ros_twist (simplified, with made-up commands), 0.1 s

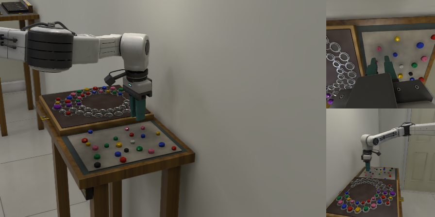R 833 -223 59, 5 0 -100, -9 -100 -1, 21. Base. Camera 108 -1163 600, 61 69 -40, 76 -65 4

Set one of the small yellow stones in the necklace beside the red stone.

twist: {linear: {x: 0.107, y: -0.151, z: -0.049}, angular: {x: 0.00, y: -0.04, z: 0.00}}
gripper: {position: 0.021}
cmd_vel: {linear: {x: 0.000, y: 0.000}, angular: {z: 0.00}}
